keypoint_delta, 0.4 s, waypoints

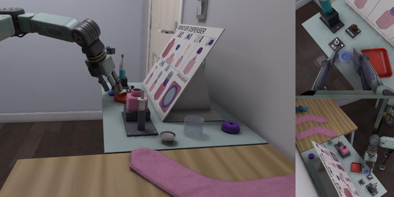R -128 264 903, 27 86 44, 85 0 -52, 48. Camera 293, 1 31 95, 100 -4 0

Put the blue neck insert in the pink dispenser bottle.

R499501500518501489484501510
